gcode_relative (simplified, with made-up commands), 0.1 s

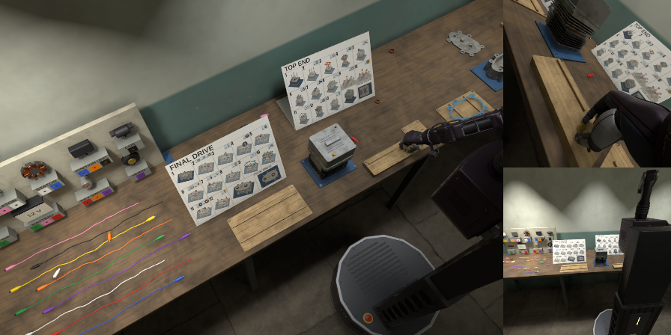R 380 -199 42, -1 0 -100, 88 47 0, 9, tips 12 24 104, 13 55 105, 5 37 63, -9 34 55, -18 33 50. Base. Camera -43 695 1407, 44 -19 -88, -49 -87 -5

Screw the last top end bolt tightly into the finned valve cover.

G91 G1 X0.0 Y0.0 Z0.0 A0.0 B0.0 C0.0 S7.8
M100 (thumb) -0.1 2.2 0.0
M100 (index) 0.0 -2.6 0.0
